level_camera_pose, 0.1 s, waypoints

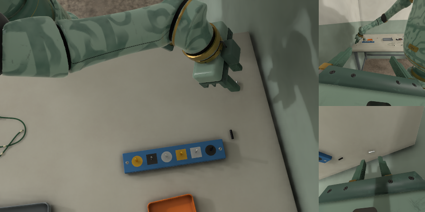R 141 609 268, 56 82 -10, 18 0 98, 36. L -200 424 829, 20 8 -98, -95 26 -17, 110. Camera 658, -2 95 32, 100 2 0
R535652317556582490518500598036 L450606457520508402405526483110

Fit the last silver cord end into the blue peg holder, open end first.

R536654318557582490517500599036
